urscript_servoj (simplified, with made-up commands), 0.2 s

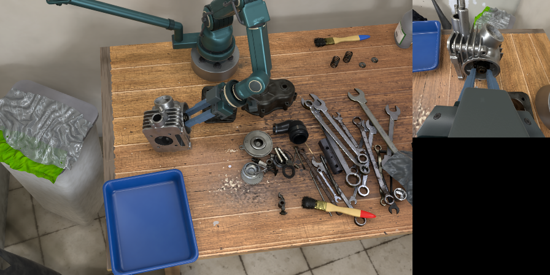R joints -17 28 121 -45 62 149, 245 -105 86, -10 -68 -72, -99 15 0, 25. Camera 916 -188 1165, -49 9 -87, 13 99 3
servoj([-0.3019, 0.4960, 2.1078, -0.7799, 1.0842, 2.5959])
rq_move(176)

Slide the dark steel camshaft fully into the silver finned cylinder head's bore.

servoj([-0.2978, 0.5004, 2.1206, -0.7995, 1.0771, 2.6148])
rq_move(206)
